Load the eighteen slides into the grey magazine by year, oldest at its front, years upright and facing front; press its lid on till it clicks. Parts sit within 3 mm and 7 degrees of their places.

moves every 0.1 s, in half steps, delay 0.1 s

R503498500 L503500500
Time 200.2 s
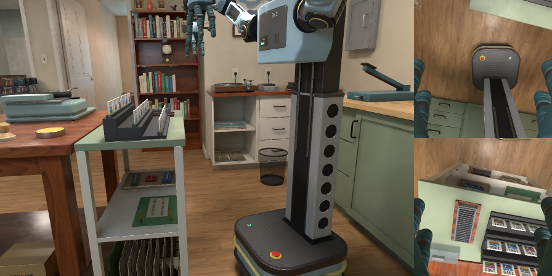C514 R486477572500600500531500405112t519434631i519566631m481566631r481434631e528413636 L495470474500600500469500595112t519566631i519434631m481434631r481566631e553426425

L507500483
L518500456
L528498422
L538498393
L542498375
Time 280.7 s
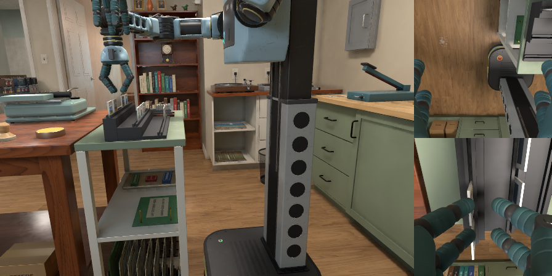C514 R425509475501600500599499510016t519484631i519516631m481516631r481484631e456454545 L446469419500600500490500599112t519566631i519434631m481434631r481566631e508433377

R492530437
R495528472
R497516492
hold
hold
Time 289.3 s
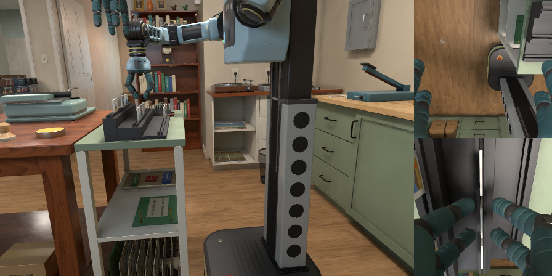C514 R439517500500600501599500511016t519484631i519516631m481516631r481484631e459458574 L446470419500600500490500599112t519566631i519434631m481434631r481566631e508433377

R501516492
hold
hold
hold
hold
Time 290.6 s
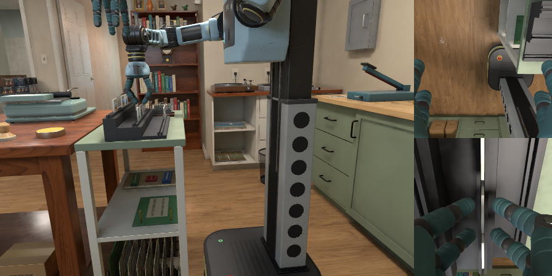C514 R439521496500600500599500511016t519484631i519516631m481516631r481484631e458460570 L446470419500600500490500599112t519566631i519434631m481434631r481566631e508433377

R502532503t500504500i500495500m500495500r500505500
R502520503t500504500i500495500m500495500r500505500
Rt500504500i500495500m500495500r500505500
R503498500t500504500i500495500m500495500r500505500
R503472500t500504500i500495500m500497500r500503500
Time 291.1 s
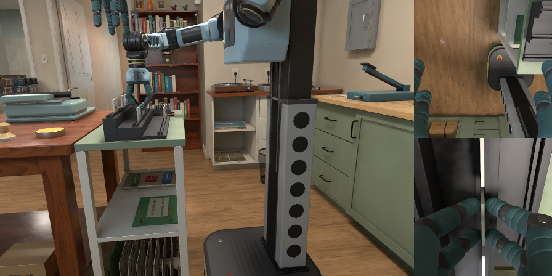C514 R439526496500600500599500510003t519491631i519510631m481509631r481491631e458463570 L446470419500600500490500599112t519566631i519434631m481434631r481566631e508433377

R502442503t500503499i500493497m500493497r500507497
R500412514t500512493i500480488m500479488r500521488
R500398532t500520487i500469478m500468478r500532478
R499414564t500522486i500467476m500466475r500534475
R497444597
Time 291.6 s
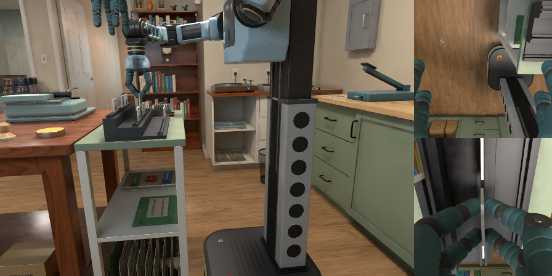C514 R438513498500600500599500510000t519493630i519506630m481507631r481493631e458457572 L446470419500600500490500599112t519566631i519434631m481434631r481566631e508433377

R496482623
R495510633
R495526635
R495532635
R496532634
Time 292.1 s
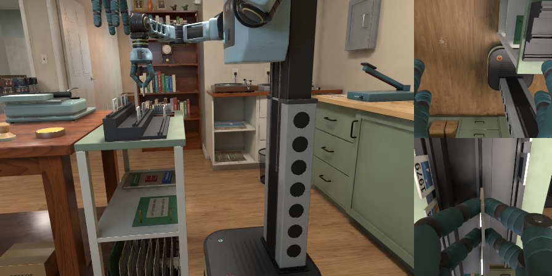C514 R437508523500600499599500510000t519493630i519506630m481506630r481494630e468455593 L446470419500600500490500599112t519566631i519434631m481434631r481566631e508433377

R495532633
R495532633
R495532633
R497532632
R496532627
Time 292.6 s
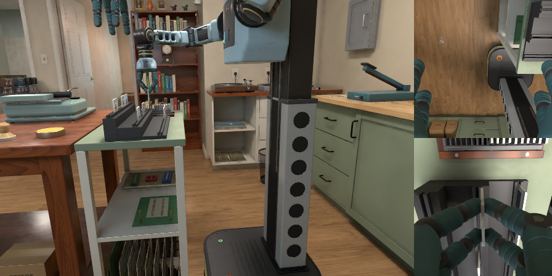C514 R435516553500600499599500510000t519493630i519506630m481506630r481494630e486457611 L446470419500600500490500599112t519566631i519434631m481434631r481566631e508433377

R497526607
R499518579501500502500
R499510544
hold
hold
